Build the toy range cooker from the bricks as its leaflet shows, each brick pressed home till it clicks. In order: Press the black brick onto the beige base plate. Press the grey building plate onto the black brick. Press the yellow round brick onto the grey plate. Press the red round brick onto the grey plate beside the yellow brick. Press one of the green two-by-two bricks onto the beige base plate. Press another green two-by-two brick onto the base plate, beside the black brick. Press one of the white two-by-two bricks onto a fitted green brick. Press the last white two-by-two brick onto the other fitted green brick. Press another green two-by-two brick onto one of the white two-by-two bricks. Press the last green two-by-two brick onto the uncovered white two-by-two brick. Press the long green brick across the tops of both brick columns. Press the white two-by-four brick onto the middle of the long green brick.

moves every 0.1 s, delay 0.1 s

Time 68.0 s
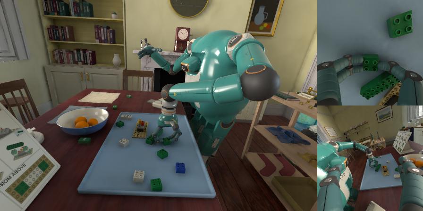C522 R486520517514511402405529489126t500425646i512574647m488574647e533556597 L513608395500600500406500465026t500523628i512480629m488480630e567526349

L500498500
L498488503500501500500
L494477507500502500500
L486474518499505500500
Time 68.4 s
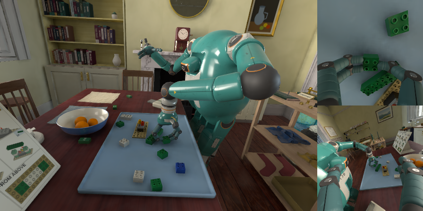C522 R486520517514511402405529489126t500425646i512574647m488574647e533556597 L512603396500600500406500467025t500523629i512480630m488480630e566524349

L478477529499508500500
L472483536500509500500
L470487538500509500500
L471490539500509500500
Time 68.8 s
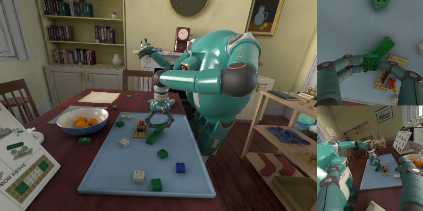C522 R486520517514511402405529489126t500425646i512574647m488574647e533556597 L501595410500600500402500479025t500523629i512480630m488480630e551527356

L471490539500509500500
L471491540500509500500
L471493539500509500500
L474502534500509500500
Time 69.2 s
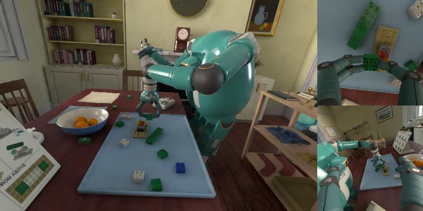C522 R486520517514511402405529489126t500425646i512574647m488574647e533556597 L489592427500600500400500492025t500523629i512480630m488480630e535529369

L478513528500508500500
L487522518500506501500
L494525509500503501500
L498522502
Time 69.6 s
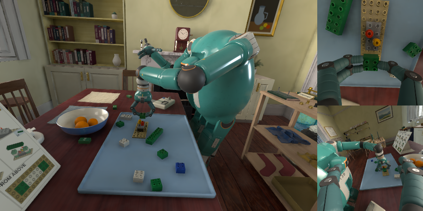C522 R486520517514511402405529489126t500425646i512574647m488574647e533556597 L482600436501600499400501501025t500523629i512480630m488480630e529533379

L499516501
L501510500
L501506500
hold
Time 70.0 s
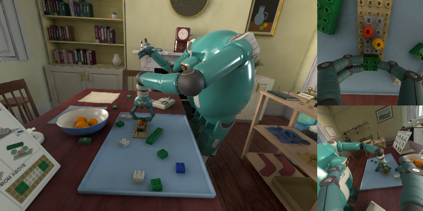C522 R486520517514511402405529489126t500425646i512574647m488574647e533556597 L482604436500600499400500501025t500523629i512480630m488480630e529536380

L500501500
hold
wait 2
L499501498501501501500
L499502496501502502500
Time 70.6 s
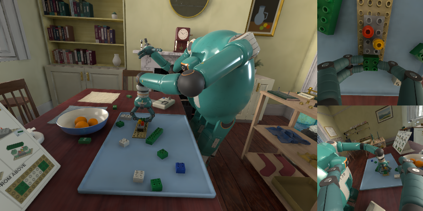C522 R486520517514511402405529489126t500425646i512574647m488574647e533556597 L482605436500600500400500501025t500523629i512480630m488480630e530536379

L500502496
L500502498
L500502499
L500503500
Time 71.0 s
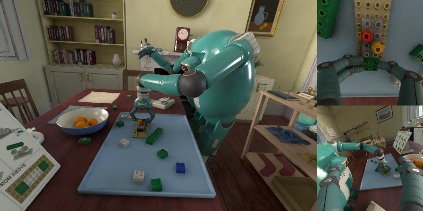C522 R486520517514511402405529489126t500425646i512574647m488574647e533556597 L482606435498600500400498503025t500523629i512480630m488480630e530536378

L500505500
L500508500
L501512500
L501515500
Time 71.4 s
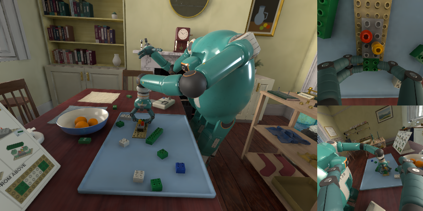C522 R486520517514511402405529489126t500425646i512574647m488574647e533556597 L482606435498600501400498502026t500523629i512480629m488480629e531536379

L501515500
L501509500
L501502500
L501495500
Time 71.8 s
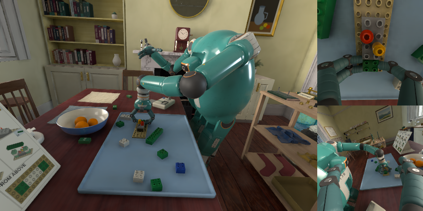C522 R486520517514511402405529489126t500425646i512574647m488574647e534556597 L482607435498600501400498502026t500523628i512480629m488480629e531537379

L500494500
hold
hold
hold
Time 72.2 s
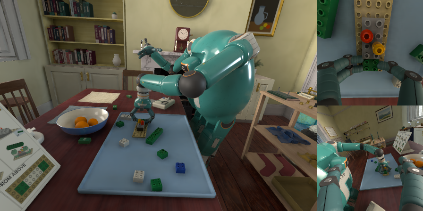C522 R486520517514511402405529489126t500425646i512574647m488574647e533556597 L482606435498600500400498502025t500523629i512480630m488480630e530536378

hold
L500503500t500491496i500508497m500508497
L501505500t500500499i500501500m500501500
Lt500502500i500499500m500499500
L500500500t500503500i500497500m500497500
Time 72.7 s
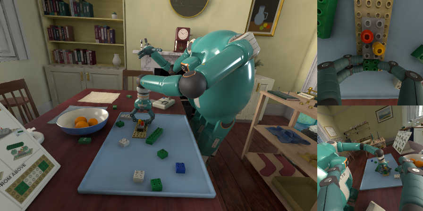C522 R486520517514511402405529489126t500425646i512574647m488574647e533556597 L482607435498600500400498502028t500525629i512479630m488479630e531537378

L500499499t500503500i500496500m500496500
L500495499t500507501i500491500m500491500
L500484500t500509502i500489502m500489502
L500472498500499500500
